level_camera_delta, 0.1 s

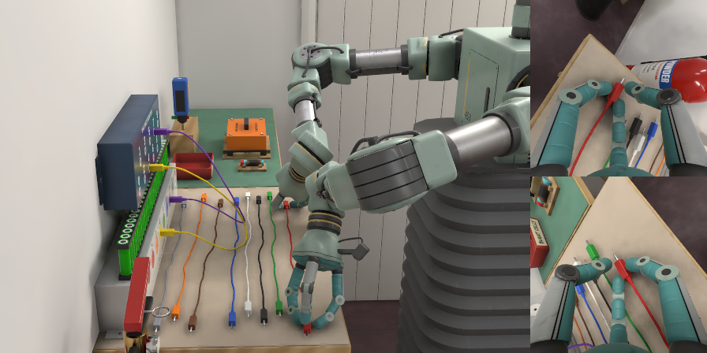R 49 616 1398, -20 74 64, 22 67 -71, 22, tips 0 -19 147, 16 10 147, -16 9 147. L 71 615 907, -20 75 -64, -23 -67 -71, 21, tips 0 18 147, 16 -10 147, -16 -9 147. Base. Camera 635, 0 37 93, 100 0 0

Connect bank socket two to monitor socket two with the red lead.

R500503502500500500493t500503499i496498498m504498498 L499504498500500500491t500496498i494504497m507503497 B500500500
